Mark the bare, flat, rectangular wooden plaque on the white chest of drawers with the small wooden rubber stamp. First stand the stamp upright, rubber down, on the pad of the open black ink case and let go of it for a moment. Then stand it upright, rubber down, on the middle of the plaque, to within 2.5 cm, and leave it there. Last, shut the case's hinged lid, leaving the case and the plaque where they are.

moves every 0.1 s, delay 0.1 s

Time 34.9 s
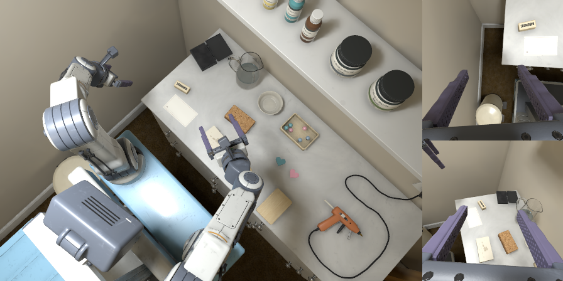C578 R501752319471554579592493539080e486678216 L420786370517592535580508440080e428677297

hold
R498506504498498501500
R495515509495496501485
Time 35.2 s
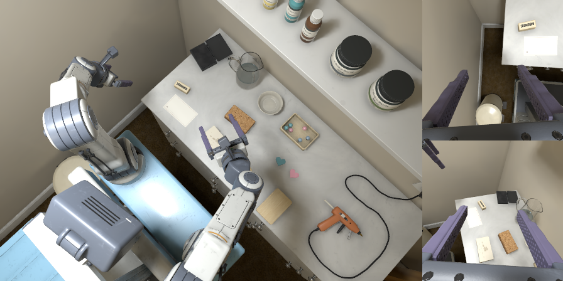C578 R501752319471554579592493539080e486678216 L420786370517592535580508440080e427677297

R491529518492492502500
R487541526489489503500
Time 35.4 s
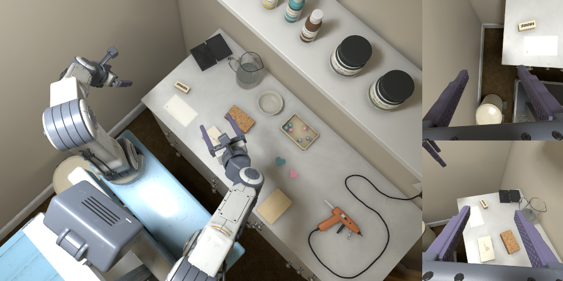C578 R500755321468556576591495542065e488678219 L420786370517592535580508440080e427677297

R485549532487487503500
R484554534487487503500
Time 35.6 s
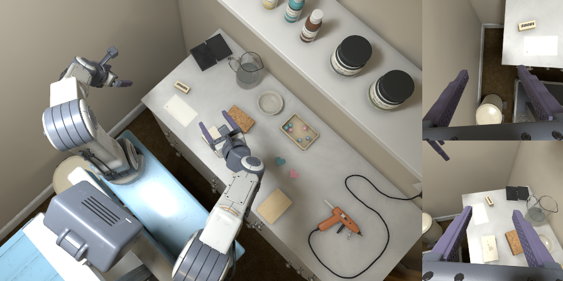C578 R497763326462560570588500548065e494677228 L420786370517592535580508440080e427677297

R483555535489487501500
R483555535491487500500
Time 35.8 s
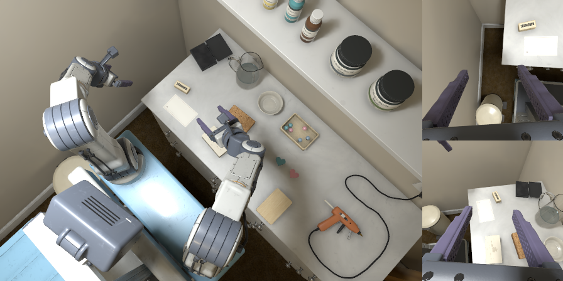C578 R495772332455565561583506555065e500679241 L420786370517592535580508440080e427677297

R484555536493488500500
R485554536494488499500
